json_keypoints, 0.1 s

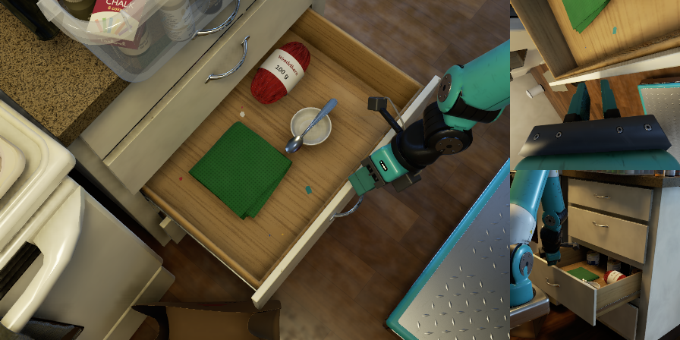R 537 174 178, 30 52 -80, -21 -78 -59, 21. Camera 457 502 1171, 23 -21 -95, -76 -65 -4
{"arm": {"points": [500.4, 112.1, 273.8, 541.2, 190.4, 190.1, 532.6, 158.5, 166.0]}}

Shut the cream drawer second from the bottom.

{"arm": {"points": [470.2, 128.4, 266.4, 512.5, 196.3, 174.7, 517.0, 159.2, 158.3]}}
